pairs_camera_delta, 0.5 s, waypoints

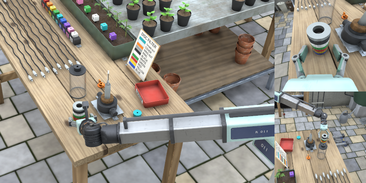R -237 113 1927, -31 -23 92, 95 -16 28, 78. Base. Camera 1421, 7 -74 -67

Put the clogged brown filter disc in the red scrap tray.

position x=+101 y=-30 z=-10 rotation rx=-0.1 ry=+1.1 rz=+0.9 | base forward=+0 left=+0 turn_left=+0.0
